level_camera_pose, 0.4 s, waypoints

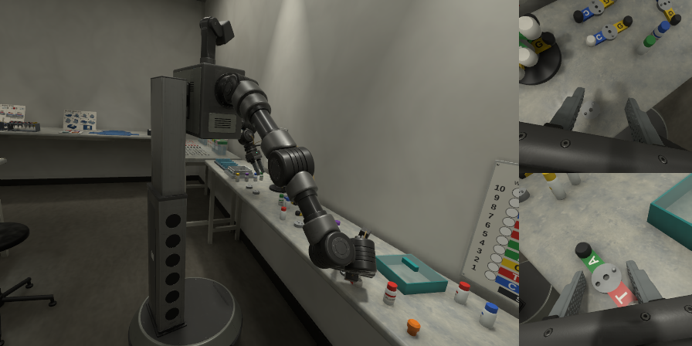R 314 446 699, 23 64 73, 95 0 -30, 58. L 36 331 1393, 47 86 -18, -37 0 -93, 58. Base. Camera 467, 2 24 97, 100 -9 0
R579612425523564573595500470058 L509583598547586482463500407058 B500500500

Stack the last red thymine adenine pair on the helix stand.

R579612425523564573595500470036
